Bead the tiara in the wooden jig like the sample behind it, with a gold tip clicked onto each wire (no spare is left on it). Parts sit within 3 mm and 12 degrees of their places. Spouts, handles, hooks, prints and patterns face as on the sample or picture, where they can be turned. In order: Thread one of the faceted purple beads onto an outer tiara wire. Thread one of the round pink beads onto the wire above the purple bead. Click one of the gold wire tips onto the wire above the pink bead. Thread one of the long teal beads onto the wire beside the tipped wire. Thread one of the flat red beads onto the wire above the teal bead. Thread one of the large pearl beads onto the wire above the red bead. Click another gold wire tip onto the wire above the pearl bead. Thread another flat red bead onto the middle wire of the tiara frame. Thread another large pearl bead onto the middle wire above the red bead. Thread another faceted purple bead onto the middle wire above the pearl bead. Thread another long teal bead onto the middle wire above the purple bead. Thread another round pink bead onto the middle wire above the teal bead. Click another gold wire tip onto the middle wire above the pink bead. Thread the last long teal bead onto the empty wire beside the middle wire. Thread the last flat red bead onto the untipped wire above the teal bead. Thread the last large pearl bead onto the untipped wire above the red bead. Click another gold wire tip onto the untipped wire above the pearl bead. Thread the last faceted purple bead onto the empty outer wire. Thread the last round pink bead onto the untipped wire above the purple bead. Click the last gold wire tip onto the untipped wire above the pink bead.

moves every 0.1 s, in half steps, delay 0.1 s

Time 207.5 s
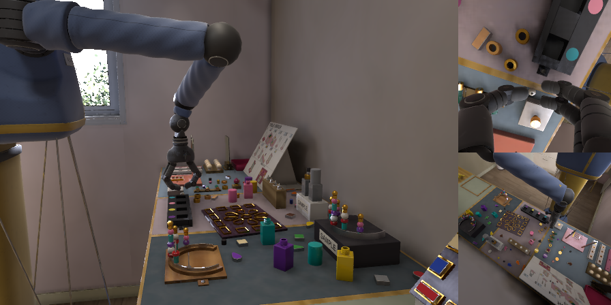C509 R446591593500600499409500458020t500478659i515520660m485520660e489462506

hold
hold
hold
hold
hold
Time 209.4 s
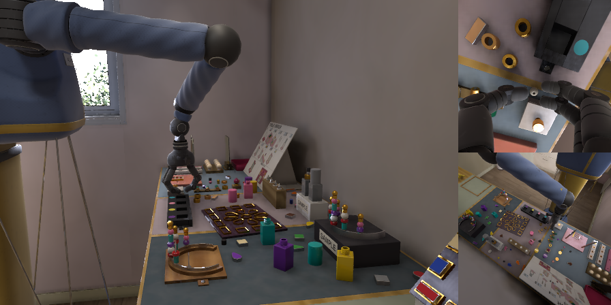C509 R446596593500600500409500459020t500478659i515520660m485520660e488464507

R497516501
R497510501
R497504501
hold
Rt500505500i500496500m500496500
Rt500506500i500495500m500495500
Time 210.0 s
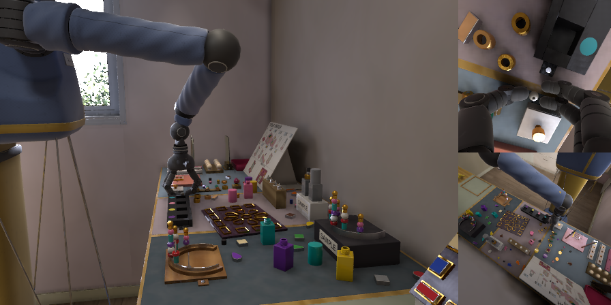C509 R446598593500600500409500459019t500478659i515520660m485520660e488467507

hold
R499500502t500504500i500495500m500495500
Rt500498500i500495500m500500501
Ri500495500m500501500
Ri500495500
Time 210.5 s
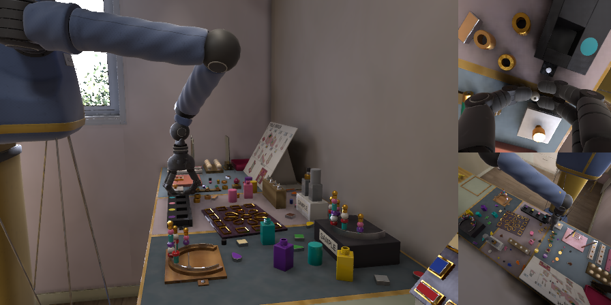C509 R446598593500600500409500459009t500483659i515513660m485515660e488467507

Ri500495500
Rt500501500i500501500m500500501
Rt500502500i500501500m500499500
Ri500501500m500498500
hold
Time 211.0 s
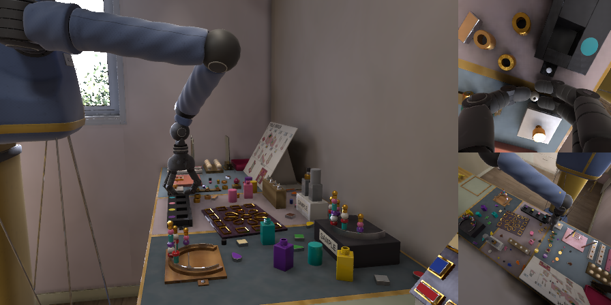C509 R446598593500600500409500459008t500483658i515510659m485516659e488467507

Rt500502500
hold
hold
R497490501i500499500
R497478501
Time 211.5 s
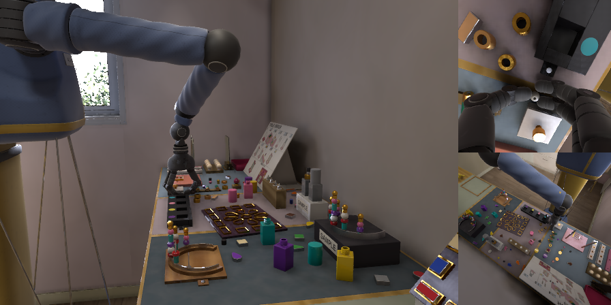C509 R446598593500600500409500459006t500484658i515510659m485515660e488466506

R498466496m500498499
R498458487m500497499
R501456463500498500500t500502499
R501456436e500458426
R505458413500498500500e493460405
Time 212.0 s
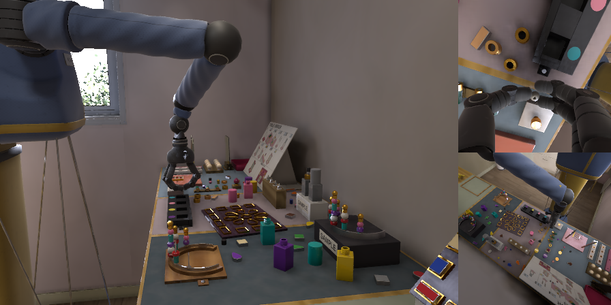C509 R447589587501600500409501458005t500484659i515509659m485515660e489458497

R505462401497498501500e489468389
R506470396497496501500e482472385
R506474396e477474379
R506476396499498502500e467476376
R506476396499496502500
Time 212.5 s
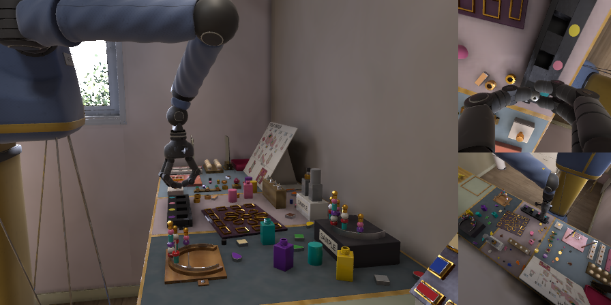C509 R449581560501600500410501456005t500484659i515509659m485515660e483450466

R507476395
R507478395498498499500
R507476395498496499500e438480377
R506476396e430480379
R506476396497498501500e422482381
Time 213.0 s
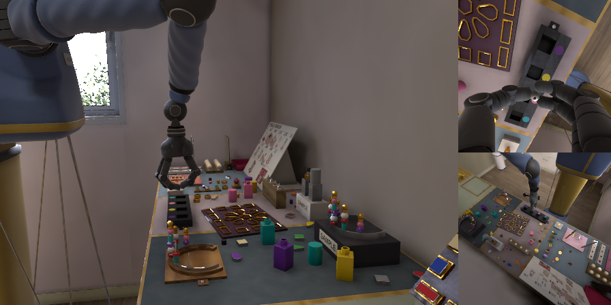C509 R452575531501600500412501453005t500484659i515509659m485515660e468445432

R507476395497498501500e411482380
R507476395500496500500e402488386
R504476395
R504476395498498499500
R507474395497496501500
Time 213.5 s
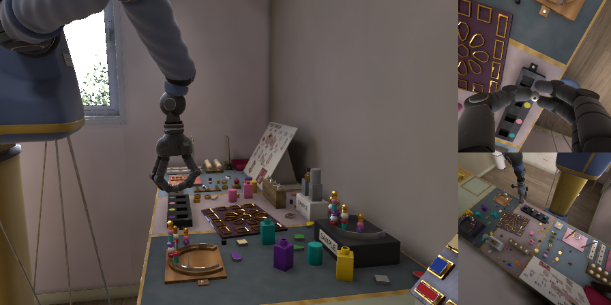C509 R454569502500600501413501451005t500484658i515509659m485515660e441442401

R507478395e384506413
R507476395498498499500e383506423
R506476396498498499500
R506476396497496501500
R506476396
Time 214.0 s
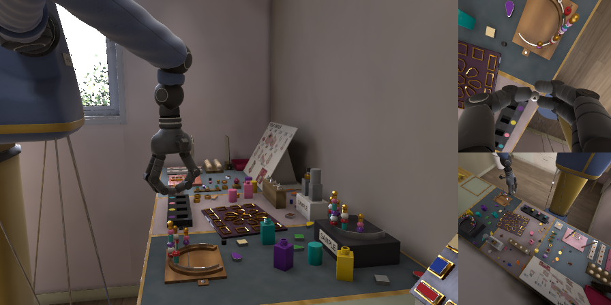C509 R457563473500600501415501448005t500484658i515509659m485515660e410445380

R507478397498498499500
R505486398498498499500
R505496401498496499500
R505512410
R505528421497498501500
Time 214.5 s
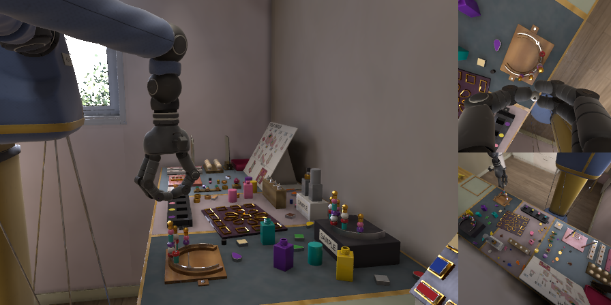C509 R459560445500600501416501445005t500484658i515509659m485515660e385451371

R502546441497496501500e468516495
R502556462e486510496
R500550481e498500499
R497536493e504494500
R499516502
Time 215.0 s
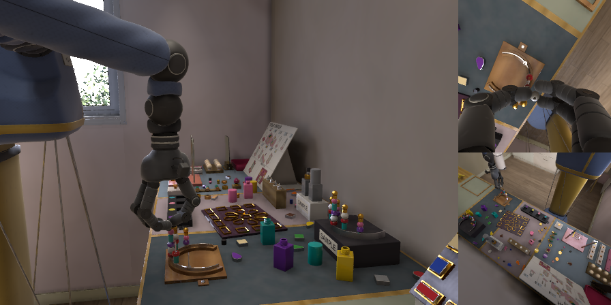C509 R460573433499600500417500444005t500484658i515509659m485515660e382452370

R498502503499500497500
hold
hold
hold
hold
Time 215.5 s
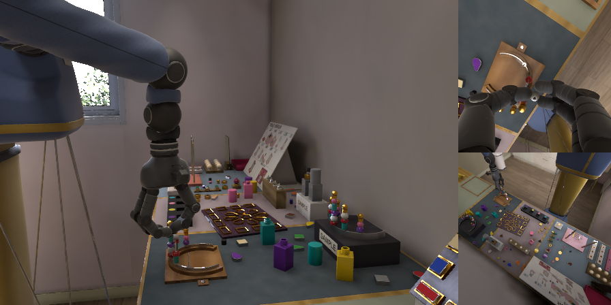C509 R460575433500600500417500444005t500484658i515509659m485515660e382452370

hold
R498496503
hold
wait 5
R509500501
R521506501
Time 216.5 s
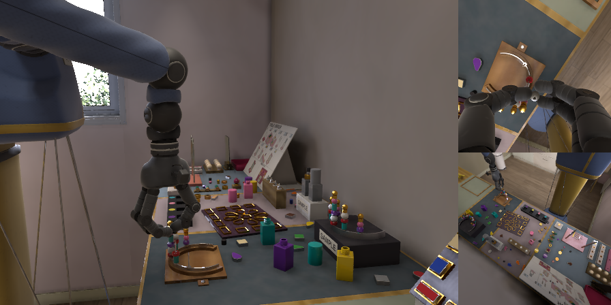C509 R461575433500600500417500444005t500484658i515509659m485515660e383452370

R522514499
R516518500
R506516501
R500514500
R497516501
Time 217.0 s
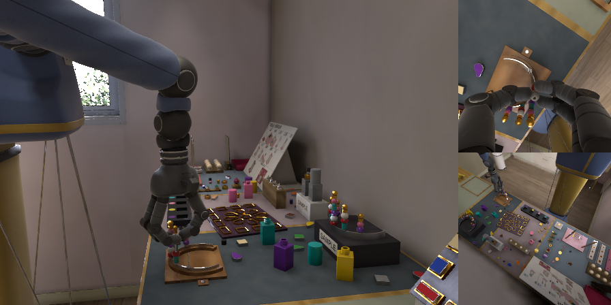C509 R465580433500600500417500444005t500484658i515509659m485515660e388451372

R496518502
R496520502
R497518501t500501499
R498510499t500501500m500499500
Rt500499500i500501500m500501500
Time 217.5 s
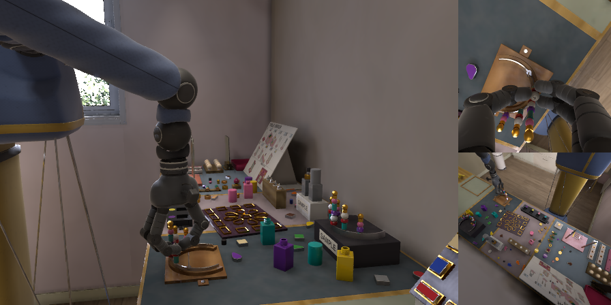C509 R465585433500600500417500444005t500484658i515509659m485515660e390451372

Rt500498500i500503500m500502500
Rt500496500i500504500m500504500
Rt500496500i500504500m500504500
Rt500498500i500507500m500502500
hold
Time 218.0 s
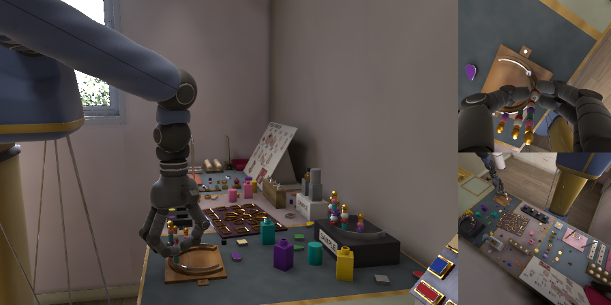C509 R465585433500600500417500444014t500480659i515514659m485519660e390451372

Ri500505501m500499500
hold
hold
R498482503
R498464503
R498442503
